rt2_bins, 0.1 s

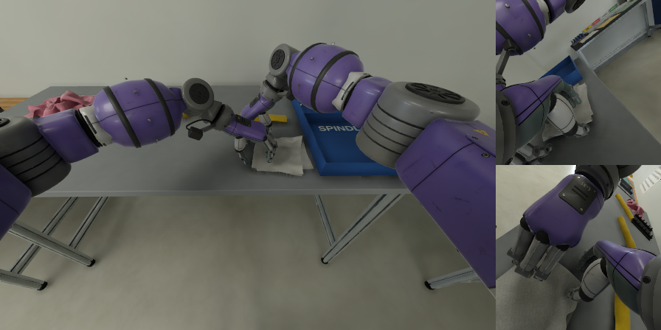R 641 -30 892, 0 -19 -98, 0 98 -19, 46, tips 15 16 125, 21 78 125, 4 77 125, -13 77 122. L 547 -27 892, 0 -21 -98, 0 98 -21, 46, tips 15 -16 125, 21 -78 125, 4 -77 125, -13 -78 122. Base. Head 0 46. Camera 187 0 1239, 70 0 -72, 0 -100 0

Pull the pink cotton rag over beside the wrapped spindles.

0 128 130 128 128 128 128 133 128 128 128 128 128 128 128 128 128 128 128 128 128 129 128 128 128 128 134 128 128 128 128 128 128 128 128 128 128 128 128 128 128 128 128 128
